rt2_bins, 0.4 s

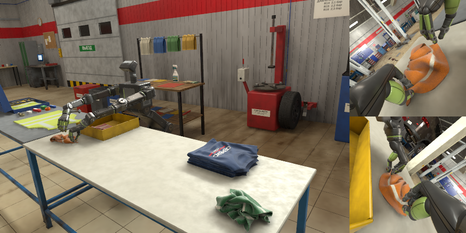R 728 -126 62, 34 12 -93, 61 73 32, 6, tips 14 37 124, 23 59 127, 2 58 126, -13 59 122, -29 59 110. L 762 42 22, 22 -14 -97, -81 53 -26, 2, tips 15 -33 124, 21 -49 125, 9 -51 126, -12 -47 122, -27 -49 109. Base. Camera 1745 1848 729, -75 -60 -29, -61 79 -6

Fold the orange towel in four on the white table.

0 133 127 127 113 137 109 134 128 120 128 126 134 127 129 135 127 128 134 127 129 137 127 128 128 128 128 128 128 255 128 128 128 128 128 128 128 128 128 128 128 128 128 128 128 128 128 128
